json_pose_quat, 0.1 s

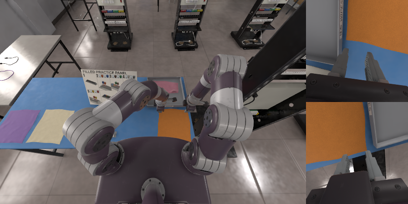R 402 -246 124, 14 1 -99, 99 -5 14, 39. L 403 -52 121, 15 0 -99, -99 4 -15, 39. Base. Camera 10 -1 858, 52 0 -85, 0 -100 0
{"right": {"position": [0.402, -0.246, 0.124], "rotation": [0.046, 0.722, 0.689, 0.052], "gripper": 0.039}, "left": {"position": [0.403, -0.052, 0.121], "rotation": [0.053, -0.690, 0.720, -0.054], "gripper": 0.039}, "base": [0.000, 0.000, 0.000]}

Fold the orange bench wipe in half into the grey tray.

{"right": {"position": [0.364, -0.258, 0.117], "rotation": [0.015, 0.723, 0.690, 0.021]}, "left": {"position": [0.367, -0.063, 0.114], "rotation": [0.021, -0.688, 0.725, -0.023]}}
